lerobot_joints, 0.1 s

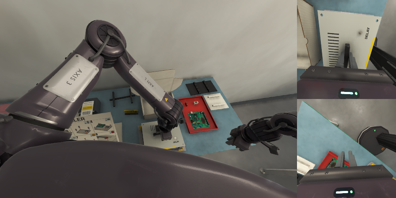R joints 91 92 -119 118 -65 -13 53, 308 -401 132, 0 1 -100, -87 49 1, 12. L joints 98 -7 -127 108 -51 -4 -50, 294 -42 112, 0 -1 -100, -95 -32 0, 13. Torso joints 847. Base. Head 10 58. Camera 122 8 744, 52 9 -85, 17 -99 0
{"right_j1.pos": 90.9, "right_j2.pos": 91.9, "right_j3.pos": -119.1, "right_j4.pos": 118.2, "right_j5.pos": -64.5, "right_j6.pos": -12.6, "right_j7.pos": 52.8, "right_grip.pos": 11, "left_j1.pos": 97.9, "left_j2.pos": -6.9, "left_j3.pos": -127.3, "left_j4.pos": 107.7, "left_j5.pos": -50.6, "left_j6.pos": -3.7, "left_j7.pos": -50.4, "left_grip.pos": 12, "t1.pos": 847.3, "forward.pos": 0.0, "left.pos": 0.0, "turn_left.pos": 0.0, "pan.pos": 9.9, "tilt.pos": 57.9}

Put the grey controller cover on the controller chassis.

{"right_j1.pos": 90.9, "right_j2.pos": 91.9, "right_j3.pos": -119.1, "right_j4.pos": 118.2, "right_j5.pos": -64.5, "right_j6.pos": -12.6, "right_j7.pos": 52.8, "right_grip.pos": 11, "left_j1.pos": 97.2, "left_j2.pos": -7.1, "left_j3.pos": -127.8, "left_j4.pos": 107.1, "left_j5.pos": -50.2, "left_j6.pos": -4.0, "left_j7.pos": -50.6, "left_grip.pos": 0, "t1.pos": 847.5, "forward.pos": 0.1, "left.pos": 0.0, "turn_left.pos": 0.0, "pan.pos": 9.8, "tilt.pos": 57.9}
